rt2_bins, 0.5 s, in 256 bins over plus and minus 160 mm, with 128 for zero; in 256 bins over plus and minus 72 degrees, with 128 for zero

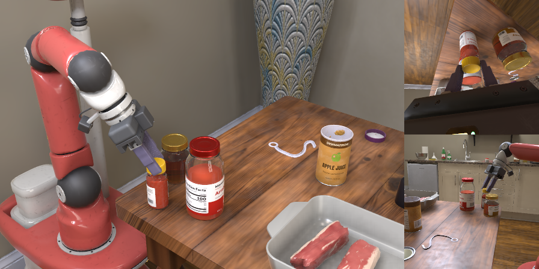R 418 -45 106, 37 31 -87, -65 76 -1, 38. Camera 1038 -620 649, -57 66 -50, 76 65 -1

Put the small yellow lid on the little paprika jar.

0 128 128 128 128 129 60 255
